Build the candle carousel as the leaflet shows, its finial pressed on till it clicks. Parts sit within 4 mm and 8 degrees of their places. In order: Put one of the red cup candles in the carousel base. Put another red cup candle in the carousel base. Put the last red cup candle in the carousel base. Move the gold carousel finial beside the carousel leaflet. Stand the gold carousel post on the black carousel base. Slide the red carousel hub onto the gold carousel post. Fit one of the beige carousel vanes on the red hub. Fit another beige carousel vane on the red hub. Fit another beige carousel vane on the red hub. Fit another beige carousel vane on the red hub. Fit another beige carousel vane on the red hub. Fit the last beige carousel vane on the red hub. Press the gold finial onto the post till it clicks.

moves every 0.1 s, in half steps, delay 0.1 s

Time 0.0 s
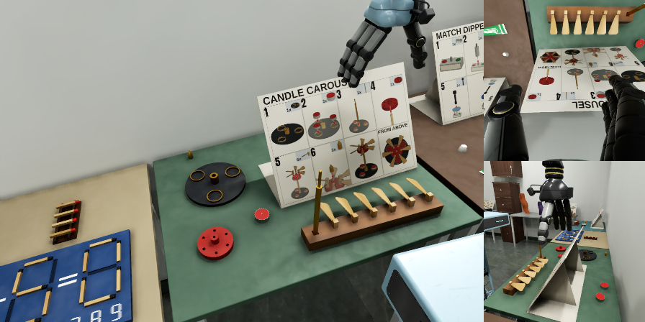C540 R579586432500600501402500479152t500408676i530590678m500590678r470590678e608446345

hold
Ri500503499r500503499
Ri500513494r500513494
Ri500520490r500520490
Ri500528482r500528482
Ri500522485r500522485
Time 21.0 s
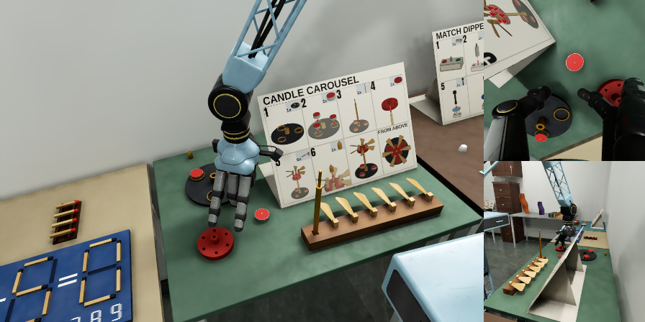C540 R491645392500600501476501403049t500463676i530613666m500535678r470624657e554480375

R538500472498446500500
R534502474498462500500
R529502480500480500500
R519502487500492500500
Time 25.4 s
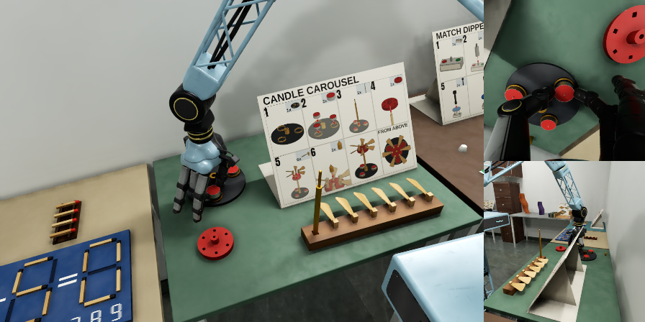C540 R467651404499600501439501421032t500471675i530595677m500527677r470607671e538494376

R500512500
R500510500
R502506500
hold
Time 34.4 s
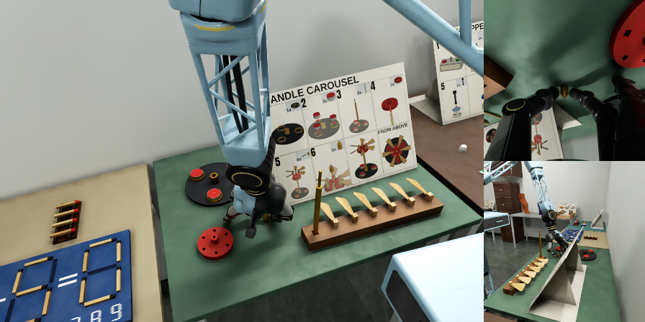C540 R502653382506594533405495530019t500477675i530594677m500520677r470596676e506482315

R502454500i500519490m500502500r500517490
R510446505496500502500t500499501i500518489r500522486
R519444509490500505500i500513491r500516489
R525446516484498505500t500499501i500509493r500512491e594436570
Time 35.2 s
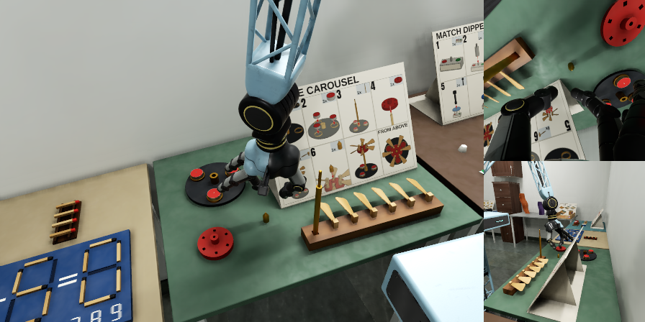C540 R510633385500598519405494530023t500475676i530624657m500522678r470623658e536460331

R540466502482498507500r500501499e587468547
R548472495482498507500e586472541
R555474489482500507500e582474535
R562484476484500505500e573478523
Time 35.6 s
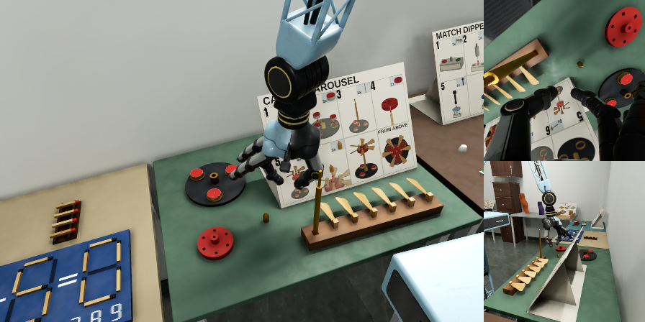C540 R520626384495600507405493530023t500475676i530625657m500522678r470624657e553453338

R571496458490500503500e558480510
R563506448
R537508456
R514508473
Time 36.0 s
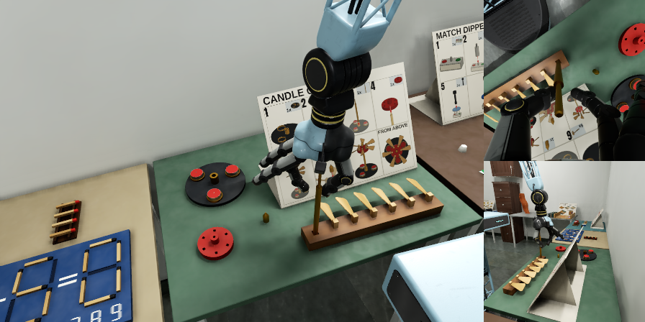C540 R532627374493600503405492530023t500475676i530625657m500522678r470624657e562450339

R503504490
R502500496
hold
R500500500
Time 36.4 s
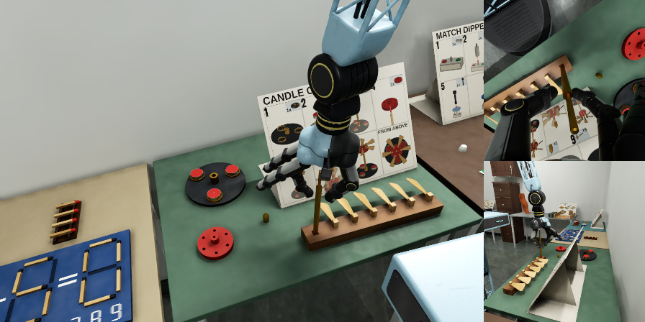C540 R533627373493600503405493530023t500475676i530625657m500522678r470624657e562450338

R498500496
R497500490
R495498484
R495498480
R495498478t500503500m500498500
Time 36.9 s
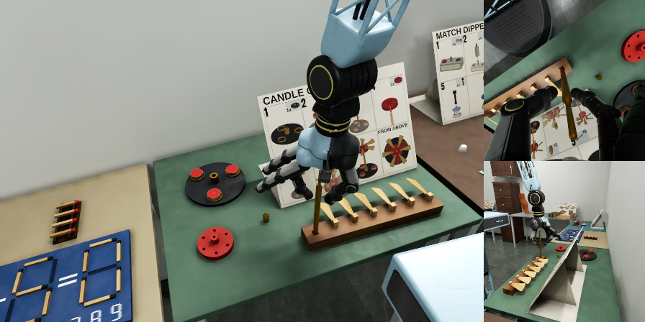C540 R532627371493600503405493530023t500475676i530625657m500522678r470624657e561450337

R495500480t500504500m500496500
R495500486t500504500
R497500492t500504500m500496500
R500500496t500504500m500496500
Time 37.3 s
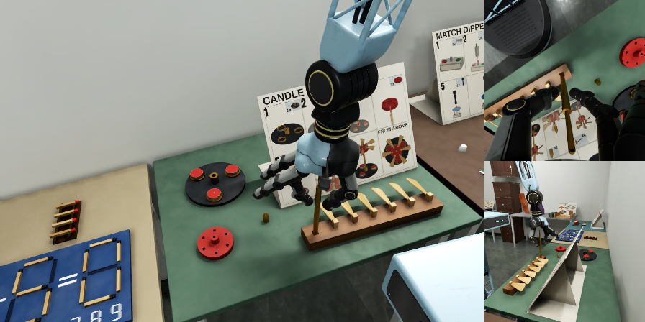C540 R530627367493600503405493530017t500479676i530625657m500519678r470624657e560449335

Rt500504500
R500500500t500504500m500496500
Rt500504500m500496500
Rt500499500m500501500
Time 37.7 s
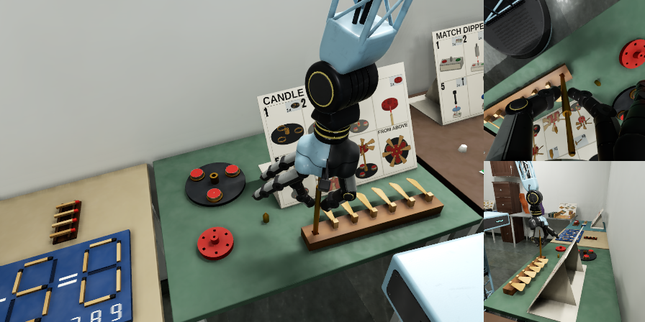C540 R530627366493600503405493530010t500482676i530625657m500515678r470624657e560449335

Rt500508497i500496503m500488495r500497503
Rt500516493i500493506m500475488r500494505
Rt500522490i500493506m500468483r500493506
Ri500492506r500492506
Rt500521490i500492506m500469484r500492506
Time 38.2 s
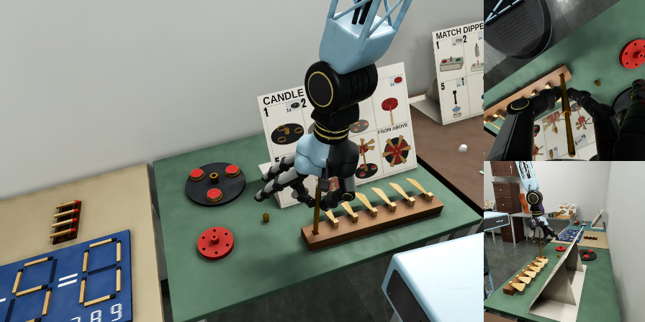C540 R530627366493600503405493530005t500484675i530619661m500513677r470620661e560449335

Ri500492506m500469483r500492506
Ri500492505r500492505
R500494500i500492505r500492505
R500486500i500492505r500492505
